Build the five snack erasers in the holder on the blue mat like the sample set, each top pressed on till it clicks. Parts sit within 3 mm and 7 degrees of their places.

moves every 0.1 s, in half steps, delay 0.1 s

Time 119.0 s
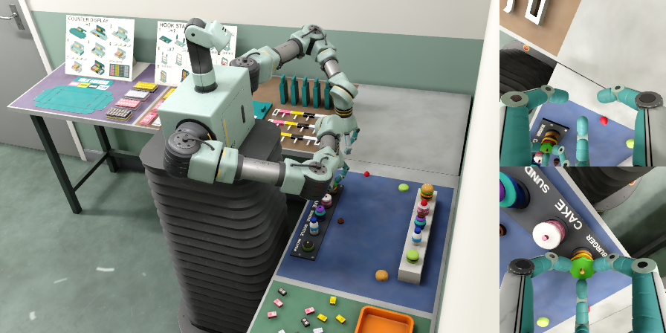C538 R535805598500600500507500600033t500474633i521512633m479511633e515740531 L552799640500600500579500561046t500531633i527485633m473484633e530718703

R498494498t500495500i504502500m496502500
R498486498t500496500i505503500m494504500
R498476492500494500500m496503500
R499466480500482500500
R501464464500466500500
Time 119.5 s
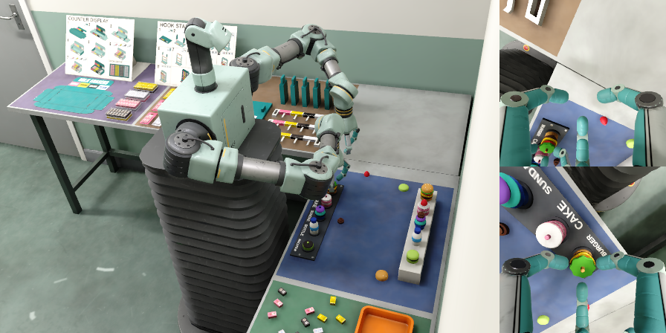C538 R535803598500600500505500600046t500469633i527515633m473514633e515740531 L552799640500600500579500561046t500531633i527485633m473484633e530718703

R501468448500452498500m500501500
R504476434500438500500
R504484424500426500500
R504490418500420500500
R502496416500418500500
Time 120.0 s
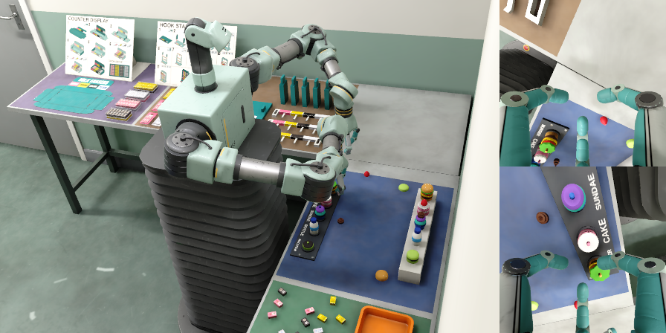C538 R536797585500600500463500593047t500468633i527515633m473515633e516732519 L552799640500600500579500561046t500531633i527485633m473484633e530718703

R502500416500420500500
R504506420498422500500
R504512428498430500500
R502520438500440500500
R501526452500452500500
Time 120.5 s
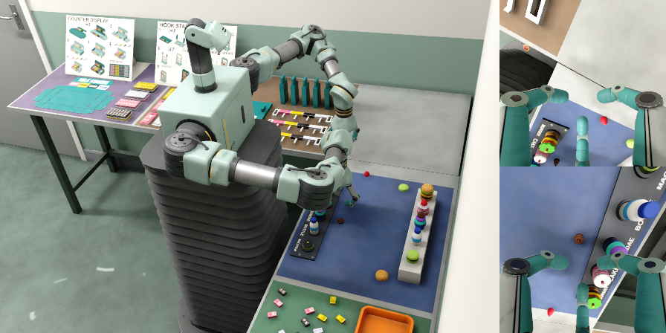C538 R538799567500600500417500556047t500468633i527515633m473515633e514725504 L552799640500600500579500561046t500531633i527485633m473484633e530718703

R499534464500466500500
R499534478500478500500
R498526488
R498514496
hold
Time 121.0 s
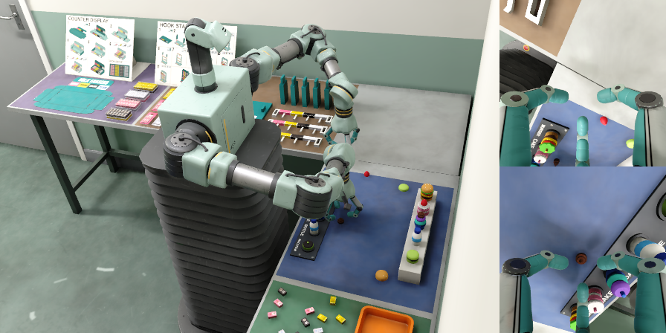C538 R538806561500600500407500538047t500468633i527515633m473515633e512727499 L552799640500600500579500561046t500531633i527485633m473484633e530718703

hold
hold
R500508502t500503500i496498500m504498500
R500520502t500509500m505497500
R500530502i496498500
R500530500i496498500m505497500
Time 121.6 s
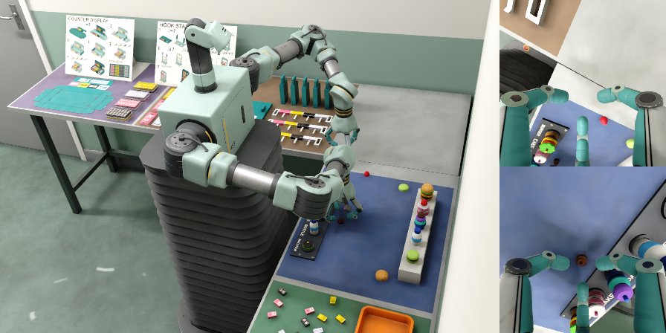C538 R538808562500600500407500538040t500472633i525514633m476514633e511728500 L552799640500600500579500561046t500531633i527485633m473484633e530718703

R498522498t500499499i499500499m501499499
R498514498t500502498i495497497m506497497
R498506498t500501500i498498500m501499500
Rt500503499i495497498m506497498
Rt500500501i500500502m499501501
